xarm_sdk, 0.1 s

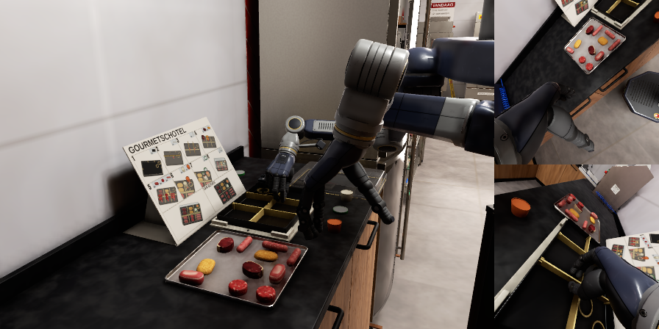R 391 -414 37, 7 6 -100, 52 85 9, 14, tips 15 32 124, 24 61 125, 6 61 126, -10 40 66, -22 39 59. L 381 231 262, -30 22 -93, -76 53 37, 96, tips 15 12 123, 21 -106 124, 4 -106 125, -13 -107 122, -28 -104 102. Base. Camera 567 792 549, -5 -95 -31, -100 6 -3
right.set_servo_cartesian([390.9, -414.1, 37.5, 175.0, 1.9, 148.4])
right.set_gripper_position(124)
right.move_thumb(15.2, 32.2, 124.0)
right.move_index(23.8, 61.1, 125.1)
right.move_middle(6.2, 61.3, 125.7)
right.move_ring(-9.9, 40.1, 66.0)
right.move_little(-21.6, 38.5, 59.4)
left.set_servo_cartesian([380.5, 231.3, 262.4, 158.0, 0.4, -125.1])
left.set_gripper_position(850)
left.move_thumb(15.1, 12.0, 123.1)
left.move_index(21.1, -105.7, 124.2)
left.move_middle(4.0, -106.2, 125.3)
left.move_ring(-12.5, -106.9, 121.5)
left.move_little(-28.1, -104.4, 102.2)
base.move(0.0, 0.0, 0.0)

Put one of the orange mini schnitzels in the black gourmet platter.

right.set_servo_cartesian([391.0, -414.0, 51.5, 175.0, 1.9, 148.5])
right.set_gripper_position(125)
right.move_thumb(15.1, 32.1, 124.0)
right.move_index(23.8, 60.7, 125.2)
right.move_middle(6.2, 62.0, 125.7)
right.move_ring(-9.9, 40.1, 66.2)
right.move_little(-21.3, 38.6, 59.5)
left.set_servo_cartesian([380.6, 231.3, 262.3, 158.0, 0.4, -125.1])
base.move(0.1, -0.1, 0.0)
